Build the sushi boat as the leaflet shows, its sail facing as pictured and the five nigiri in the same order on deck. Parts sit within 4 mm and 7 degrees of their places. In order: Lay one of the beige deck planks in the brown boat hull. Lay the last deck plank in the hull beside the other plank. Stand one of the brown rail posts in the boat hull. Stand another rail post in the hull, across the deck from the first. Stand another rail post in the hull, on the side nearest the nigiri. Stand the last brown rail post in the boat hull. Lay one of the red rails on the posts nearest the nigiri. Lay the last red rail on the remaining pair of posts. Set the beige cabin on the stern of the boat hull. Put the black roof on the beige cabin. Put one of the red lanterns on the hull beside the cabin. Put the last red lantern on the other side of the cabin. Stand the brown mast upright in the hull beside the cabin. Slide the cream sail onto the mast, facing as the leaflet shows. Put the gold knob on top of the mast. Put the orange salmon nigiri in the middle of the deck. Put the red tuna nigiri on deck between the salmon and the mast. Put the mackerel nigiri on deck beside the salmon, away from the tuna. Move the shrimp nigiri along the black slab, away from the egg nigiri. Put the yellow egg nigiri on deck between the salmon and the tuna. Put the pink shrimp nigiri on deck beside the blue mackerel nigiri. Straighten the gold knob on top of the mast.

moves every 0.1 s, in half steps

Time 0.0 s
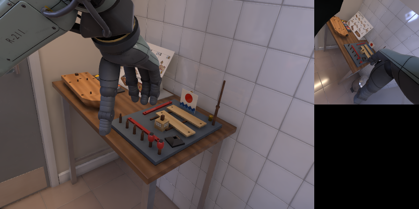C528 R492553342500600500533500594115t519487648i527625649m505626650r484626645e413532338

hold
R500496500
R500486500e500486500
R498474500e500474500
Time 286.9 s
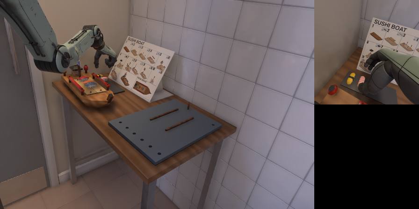C528 R429604559473593525572502569056t519519649i531594650m508594650r487549580e414561436

R500498502499474492500t500511500i500490500m500490500
R502498504499470492500t500504500i500494500m500494500
R502498502499468492500t500503500i500494500m500495500
R500496502501466492500t500500499i500498500m500499500
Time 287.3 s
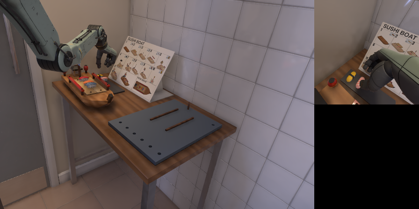C528 R429603560475595518555499583038t519528649i531584650m508585650r487549580e416560437

R500498504501466492500t500504499i500497499m500498499r500500497
R500498504501466490500t500502500i500498500m500498500r500500499
R500498502501468490500t500501500i500498500m500499500
R500498502503468492500t500501500i500498500m500499500r500500499
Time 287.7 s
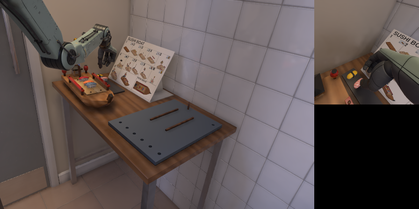C528 R429603560478597512531495595033t519530648i531581650m508583650r487549579e419558439

R500498502503466492500i500501500m500499500r500500501
R500498502503466492500t500502500i500499500r499500500
R500498502505468492500t500499500i500501500r500500502
R500498500505468492500t500499500r500500501
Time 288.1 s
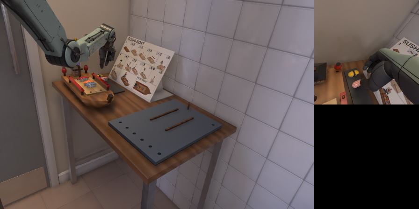C528 R429603561481598510506491599031t519531648i531581650m508582649r486549579e422556442

R500498500505466492500
R500496502507466493500
R500498502507468493500
R500498502507468493500
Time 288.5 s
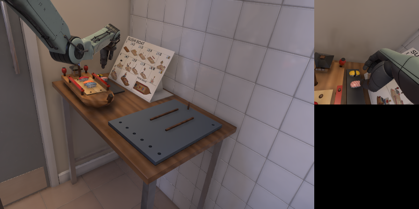C528 R429602561485598510479487597032t519530648i531582650m508582649r487549580e425553445

R500498500507466495500
R500498500507466495500
R500498502507468495500
R500498500508468497500
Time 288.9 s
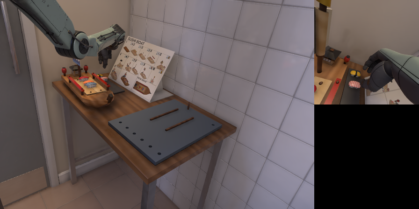C528 R429602561487599511454484588032t519530648i531582650m508582649r487549580e428549449

R502498500508468497500
R502498500506470497500
R500498500506476499500
R500500500504486498500
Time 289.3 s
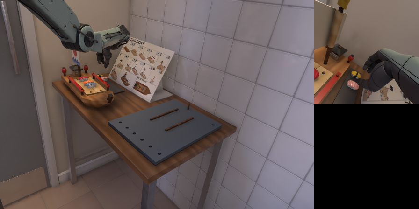C528 R429602562487598515436480574032t519530648i531582650m508582649r487549580e432543454

hold
R500498500500498500500
R500500500
hold
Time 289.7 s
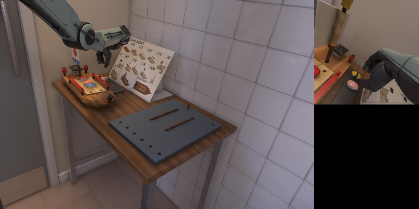C528 R429602562487598515433480572032t519530648i531582650m508582649r487549580e433542454

hold
hold
R500502500
R500514500e500516500
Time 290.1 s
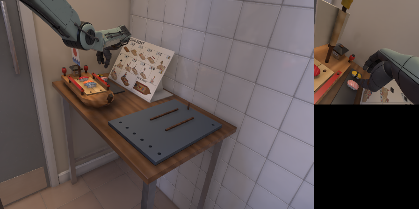C528 R429602562487598515433480572032t519530648i531582650m508582649r487549580e433542455

R500530500e500534498
R500544498e500544498
R500548500e500542500
R500548500e500540500
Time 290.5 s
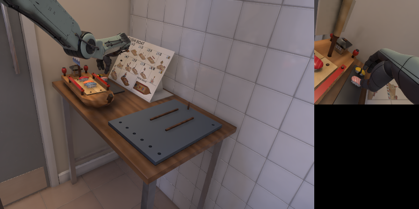C528 R429613562487598514434480572032t519530648i531582650m508582649r487549580e433551455

R500538500e500540500
R500524500e500538498
Re500520498
hold
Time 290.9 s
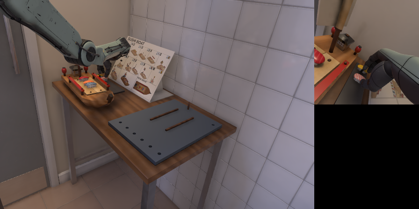C528 R429617562487598515434480572032t519530648i531582650m508582649r487549580e433558454

hold
hold
hold
R500510498
R498522498500502500500
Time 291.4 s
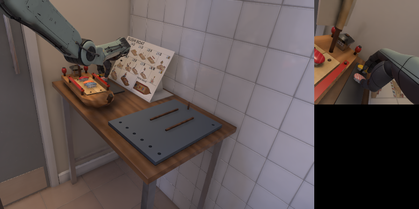C528 R429618562487598515434480572032t519530648i531582650m508582649r487549580e433558454

R498526498
R498526500
R500522500
R500518500
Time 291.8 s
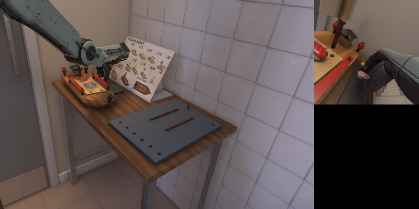C528 R429623562487598515434480573032t519530648i531582650m508582649r487549580e433557455

R500512500
R500508498
hold
R500506500t500500501
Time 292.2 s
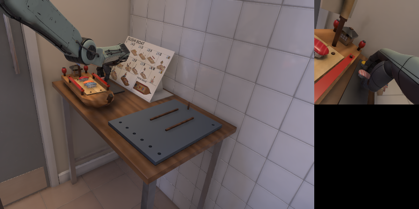C528 R429625561487598515434480573032t519531648i531582650m508582649r487549580e433557455

Rt500501501i500497500m500497500
Rt500503500i500495500m500496500
Rt500505500i500495500m500496500
Ri500495500m500496500
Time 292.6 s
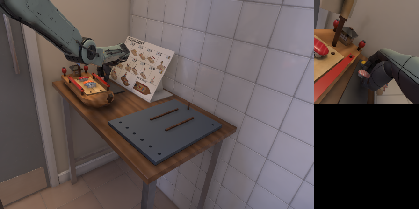C528 R429625562487598515434481573025t520534649i531577650m508578650r487549580e433556455

Rt500504500i500495500m500496500
Rt499499500i500499500m500495500
Rt500502500i500499500m499500500
Rt500504499i499498499m500500499r500500497
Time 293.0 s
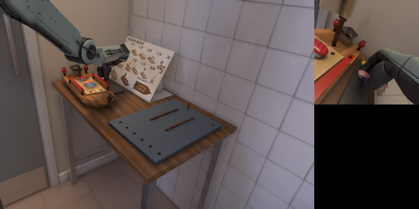C528 R429625562487598515434480573021t520535649i531575650m508575650r487549580e433556456

Rt500505499i499497499m500499499r500500496
hold
Rr500501497
hold
Rr500501498
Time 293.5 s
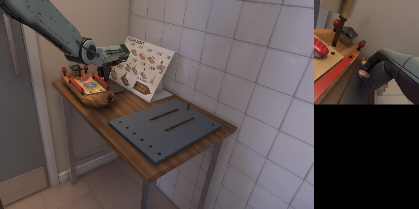C528 R429625562487598515434480573020t520536648i530574650m508575649r486550574e433556455

R500496500
R500480500
R511466487
R532466463
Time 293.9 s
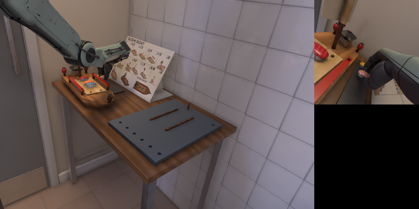C528 R431620559487598515434480573019t520536648i530574650m508575649r486550574e433559453

R552472445
R562480436500498502500
R567486432
R565488432
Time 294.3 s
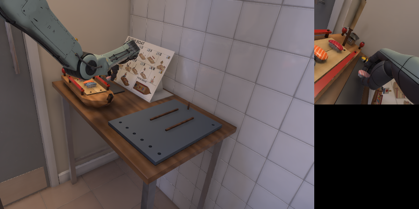C528 R444616545486598515434480572019t520536648i530574650m508575649r486550573e437567443

R556498441
R545516454
R529528473498498500500
R511530489
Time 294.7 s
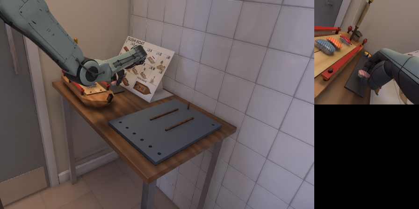C528 R453619536486598515433480572019t520536648i530574650m508575649r486550573e440570436

R502522498
R498512500
hold
hold
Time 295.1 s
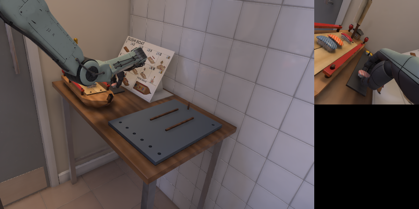C528 R452622536486598514433480572019t520536648i530574650m508575649r486550573e440570436

hold
hold
R500510502500502500500
R500518502500506500500
R500516500
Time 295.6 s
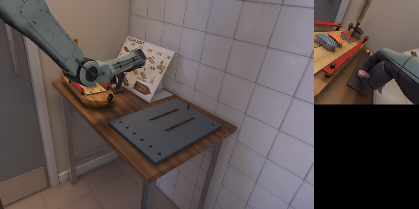C528 R452624537486598515435480573019t520536648i530574650m508575649r486550573e440570436

R500510500
R500506500
hold
hold
R500500500
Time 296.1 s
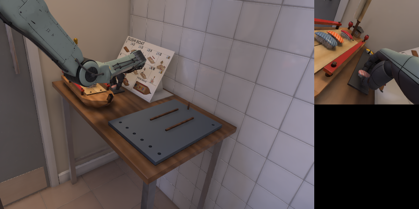C528 R452625537487598515435480573019t520537648i530574650m508575649r486550573e440570436

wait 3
Rt500502500i500499500
Rt500501500i500499500m500499500
Rt500499500i500501500m500501500
hold
Rt500498500i500501500m500502500
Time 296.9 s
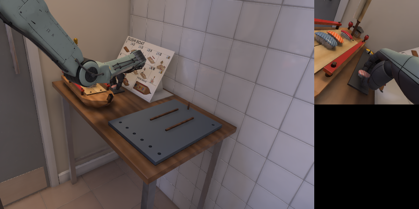C528 R452625537487598515435480573021t519536648i530575650m508576649r486550573e440570436

Rt500498500i500501500
Rt500495500i500504500m500504500
Rt500494500
Rt500494500
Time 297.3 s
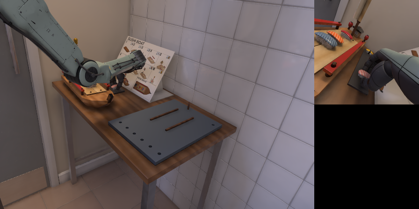C528 R452625537487598515435480573028t519533648i530579650m508580650r486550573e440570436

hold
hold
Rt500497501
R500496500
R500482500
